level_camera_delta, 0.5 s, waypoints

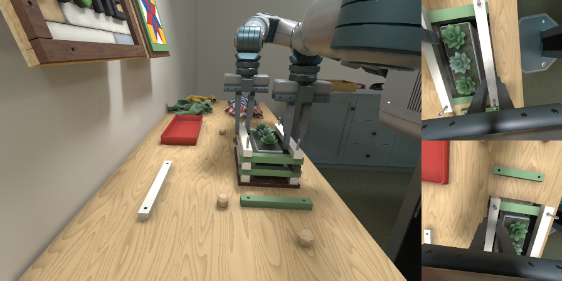R 106 228 717, 0 100 0, 100 0 -4, 21. L 224 228 590, 0 100 0, 100 0 -5, 21. Base. Camera 1127, 1 35 94, 100 -3 0

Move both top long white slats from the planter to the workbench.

R500444500500500500491 L500441496500496500491 B500500500
